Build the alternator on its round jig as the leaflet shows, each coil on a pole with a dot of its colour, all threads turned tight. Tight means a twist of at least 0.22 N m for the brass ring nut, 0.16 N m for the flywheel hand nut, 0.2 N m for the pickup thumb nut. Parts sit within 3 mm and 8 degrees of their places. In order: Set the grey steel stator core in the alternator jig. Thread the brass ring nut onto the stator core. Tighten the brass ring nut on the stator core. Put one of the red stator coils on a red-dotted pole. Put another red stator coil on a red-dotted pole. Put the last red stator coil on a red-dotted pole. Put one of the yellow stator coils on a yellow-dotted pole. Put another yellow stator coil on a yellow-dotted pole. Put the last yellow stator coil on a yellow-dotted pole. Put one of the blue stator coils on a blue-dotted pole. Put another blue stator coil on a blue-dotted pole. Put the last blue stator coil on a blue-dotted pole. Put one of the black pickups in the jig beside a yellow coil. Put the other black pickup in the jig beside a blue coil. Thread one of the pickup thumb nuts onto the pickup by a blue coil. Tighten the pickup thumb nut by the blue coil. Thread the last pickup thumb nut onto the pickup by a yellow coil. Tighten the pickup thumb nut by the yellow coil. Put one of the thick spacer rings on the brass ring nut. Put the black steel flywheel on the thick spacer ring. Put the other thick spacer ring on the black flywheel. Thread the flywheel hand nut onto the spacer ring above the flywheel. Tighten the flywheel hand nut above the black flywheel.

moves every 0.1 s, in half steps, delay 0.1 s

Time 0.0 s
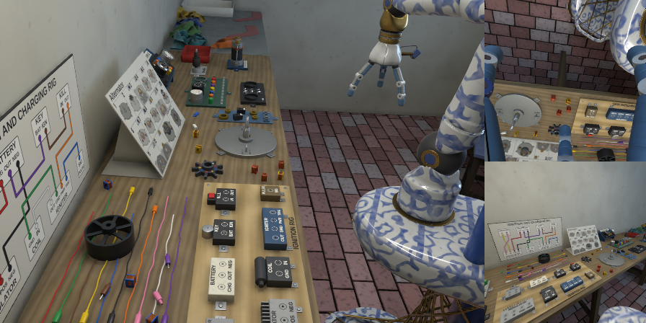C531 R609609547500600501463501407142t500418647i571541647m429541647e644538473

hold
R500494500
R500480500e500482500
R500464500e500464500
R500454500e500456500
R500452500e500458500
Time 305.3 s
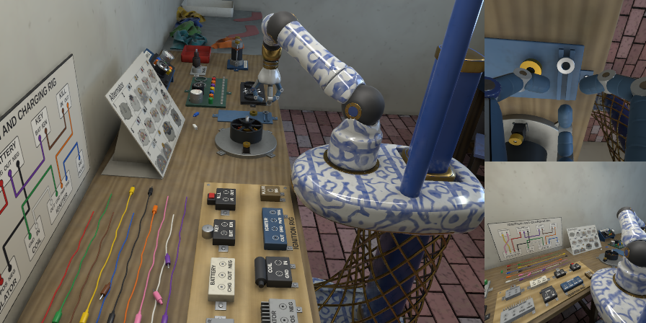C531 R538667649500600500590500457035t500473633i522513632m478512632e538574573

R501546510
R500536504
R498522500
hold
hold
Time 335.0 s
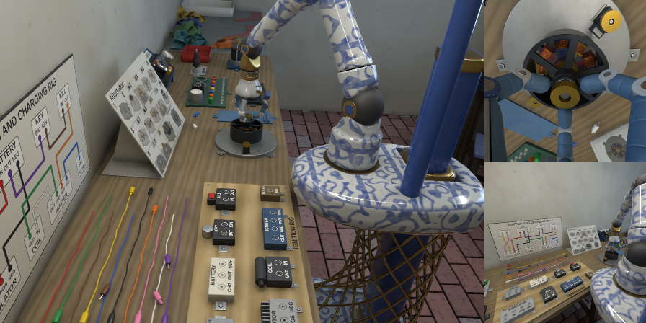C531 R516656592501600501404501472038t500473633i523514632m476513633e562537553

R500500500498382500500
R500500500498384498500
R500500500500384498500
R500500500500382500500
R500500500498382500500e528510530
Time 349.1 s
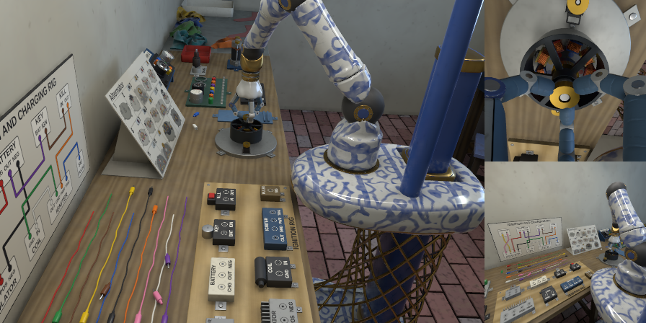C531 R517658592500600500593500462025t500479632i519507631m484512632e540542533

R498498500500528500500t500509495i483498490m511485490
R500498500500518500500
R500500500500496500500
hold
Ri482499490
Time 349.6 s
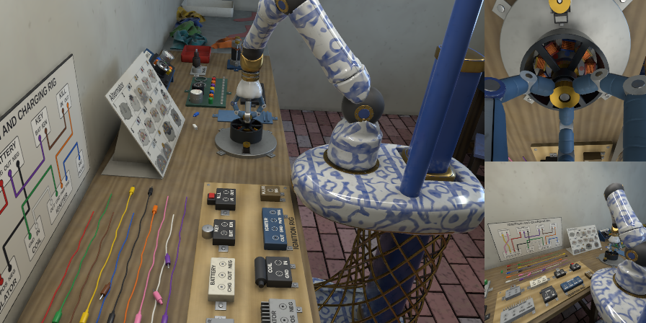C531 R517658591500600500585500447025t500479632i519507631m483511632e539543531

hold
hold
R500498500500494500500t500506496i488497493m509491493
R498498500500486500500t500502499i496499498m503497498
R498496500t500499500i501500500m500501500
R500490500t500499500i501500500m499501500
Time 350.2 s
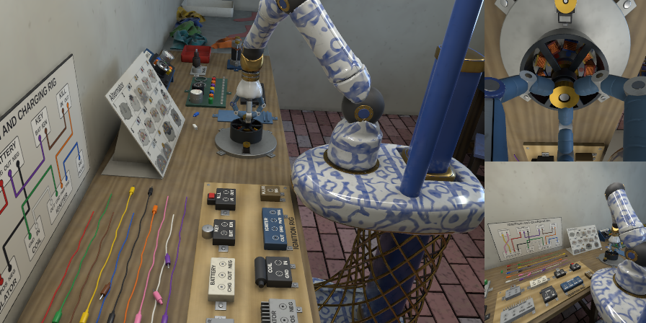C531 R517657592500600500588500453026t500478632i518509632m482511632e539542532

R508474499t500498500i501500500m499500500
R518454499t500498499i501500499m498500499
R536438499500502500500t500494500i505503500m494503500
R550430500500504500500t500491502i509506502m490505502
R562428500500506498500i508506502
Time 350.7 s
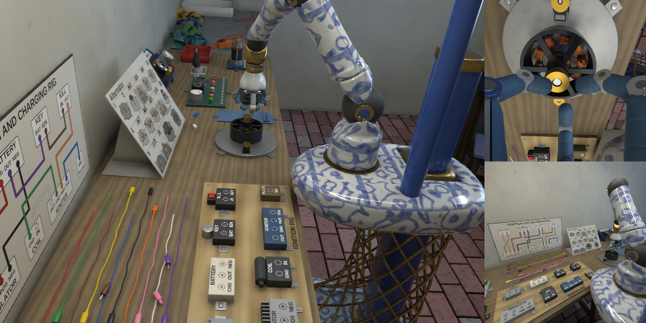C531 R520648591499600501588501453032t500474632i521510632m480512632e545537529

R564430499498506498500i505505502
R556438500498504498500t500498501
R546452501
R526474500500502498500
hold
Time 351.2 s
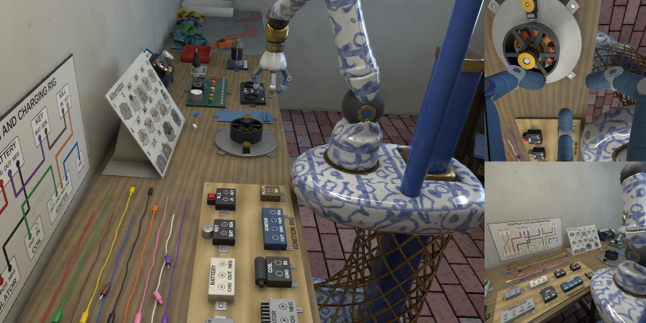C531 R535631591499600501587501450050t500466634i529516634m471517634e563528525

hold
R500500500
hold
hold
hold
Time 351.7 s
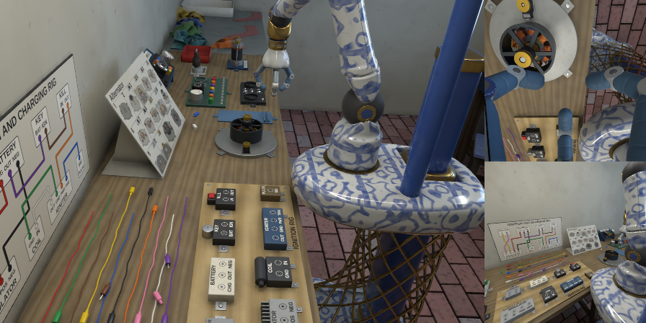C531 R537630591500600501586500449051t500466634i529516634m471517634e564528525

hold
hold
hold
hold
hold
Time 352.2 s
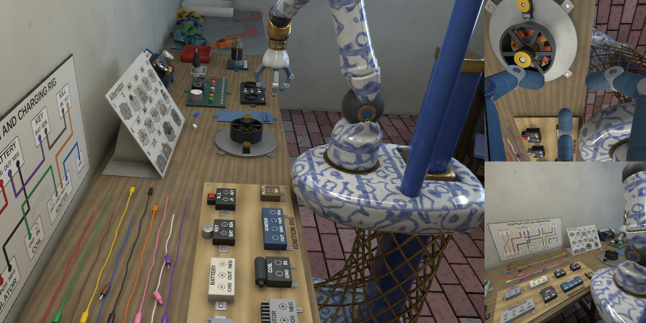C531 R537630591500600501586500449051t500466634i529516634m471517634e564528525

hold
hold
hold
hold
hold
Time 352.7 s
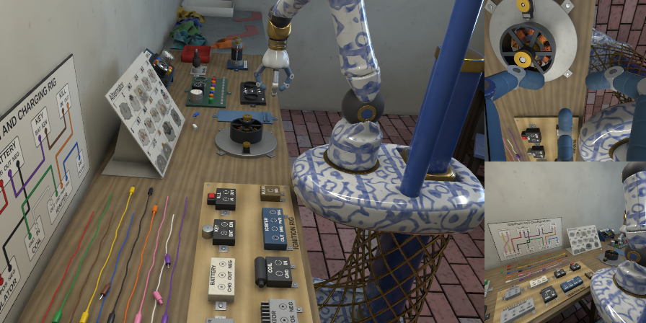C531 R537630591500600501586500449051t500466634i529516634m471517634e564528525

done
